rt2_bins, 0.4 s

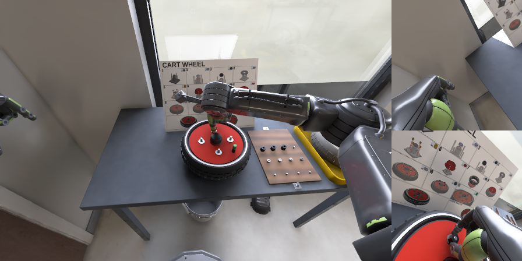R 523 -102 116, 0 -1 -100, 93 -38 0, 3, tips 13 34 123, 19 59 124, 7 45 62, -10 43 56, -22 42 51. L 401 411 251, -1 0 -100, -100 0 1, 72, tips 16 12 123, 15 -105 124, 6 -44 74, -10 -40 66, -21 -39 59. Base. Head -4 45. Camera 103 -4 526, 71 -5 -71, -7 -100 0

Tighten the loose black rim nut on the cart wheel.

0 128 128 128 127 128 101 255 129 129 128 128 128 128 128 128 128 128 128 128 128 128 128 128 128 128 128 128 128 65 128 128 128 128 128 128 128 128 128 128 128 128 128 128 128 128 128 128 128 128
